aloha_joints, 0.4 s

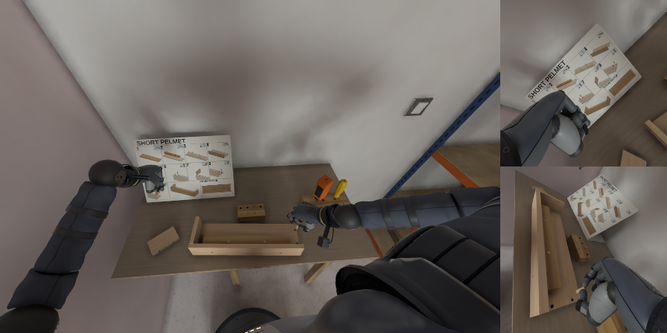R joints -17 83 -36 121 3 -19 61, 338 -326 947, 5 2 -100, 90 44 6, 0, tips 18 36 106, 19 55 108, 7 44 64, -10 42 58, -22 41 52. L joints 42 21 -37 89 37 -75 7, 617 100 1073, 0 0 -100, -87 50 0, 0, tips 22 -44 81, 18 -48 125, 6 -43 75, -10 -40 66, -22 -39 60. Torso joints 891. Base. Camera 123 -33 1603, 63 -28 -72, -41 -91 0
[0.736, 0.367, -0.653, 1.557, 0.645, -1.301, 0.124, 0.00, 0.022, -0.044, 0.081, 0.018, -0.048, 0.125, 0.006, -0.043, 0.075, -0.010, -0.040, 0.066, -0.022, -0.039, 0.060, -0.292, 1.454, -0.634, 2.119, 0.058, -0.333, 1.063, 0.00, 0.018, 0.036, 0.106, 0.019, 0.055, 0.108, 0.007, 0.044, 0.064, -0.010, 0.042, 0.058, -0.022, 0.041, 0.052, 0.891, 0.000, 0.000, 0.000]

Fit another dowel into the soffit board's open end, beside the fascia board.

[0.736, 0.366, -0.653, 1.554, 0.645, -1.299, 0.123, 0.00, 0.021, -0.045, 0.080, 0.017, -0.048, 0.124, 0.006, -0.043, 0.074, -0.010, -0.040, 0.066, -0.022, -0.039, 0.059, -0.469, 1.305, -0.566, 2.060, -0.259, -0.383, 1.281, 0.00, 0.019, 0.039, 0.104, 0.020, 0.051, 0.106, 0.006, 0.045, 0.065, -0.010, 0.041, 0.058, -0.021, 0.041, 0.053, 0.891, 0.000, 0.000, -0.001]
